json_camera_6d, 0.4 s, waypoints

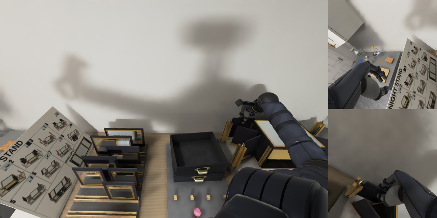R 433 64 810, 3 81 58, 13 -58 80, 1, tips 15 38 124, 24 52 126, 7 54 124, -10 43 56, -22 42 51. L -538 80 426, -5 80 59, 75 42 -51, 17, tips 15 -31 125, 24 -63 126, 6 -63 126, -10 -40 66, -22 -39 59. Base. Head -43 35. Camera 688, 0 -82 -57
{"right": {"position": [0.433, 0.064, 0.810], "rotation": [-0.991, -0.056, 0.125, 0.134, -0.582, 0.802], "gripper": 0.001, "thumb": [0.015, 0.038, 0.124], "index": [0.024, 0.052, 0.126], "middle": [0.007, 0.054, 0.124], "ring": [-0.010, 0.043, 0.056], "little": [-0.022, 0.042, 0.051]}, "left": {"position": [-0.538, 0.080, 0.426], "rotation": [0.657, -0.419, 0.626, 0.752, 0.422, -0.507], "gripper": 0.017, "thumb": [0.015, -0.031, 0.125], "index": [0.024, -0.063, 0.126], "middle": [0.006, -0.063, 0.126], "ring": [-0.010, -0.040, 0.066], "little": [-0.022, -0.039, 0.059]}, "base": [0.000, 0.000, 0.000], "head": [-0.751, 0.610]}

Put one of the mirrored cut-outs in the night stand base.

{"right": {"position": [0.433, 0.089, 0.827], "rotation": [-0.991, -0.056, 0.125, 0.134, -0.583, 0.801], "gripper": 0.000, "thumb": [0.017, 0.047, 0.122], "index": [0.023, 0.046, 0.124], "middle": [0.006, 0.050, 0.122], "ring": [-0.010, 0.042, 0.056], "little": [-0.022, 0.042, 0.051]}, "left": {"position": [-0.538, 0.080, 0.426], "rotation": [0.657, -0.419, 0.626, 0.752, 0.422, -0.507], "gripper": 0.017, "thumb": [0.015, -0.031, 0.125], "index": [0.024, -0.063, 0.126], "middle": [0.006, -0.064, 0.126], "ring": [-0.010, -0.040, 0.066], "little": [-0.022, -0.039, 0.060]}, "base": [0.000, 0.000, -0.001], "head": [-0.750, 0.610]}
